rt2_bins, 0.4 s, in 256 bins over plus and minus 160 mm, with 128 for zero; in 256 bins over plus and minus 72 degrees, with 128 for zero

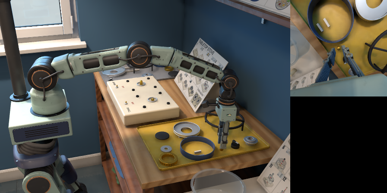R 692 -202 878, 0 0 -100, 27 96 0, 27. Base. Camera 48 -1231 1667, 26 86 -44, 96 -29 -1

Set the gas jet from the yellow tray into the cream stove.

0 128 128 114 128 128 128 205 128 128 128
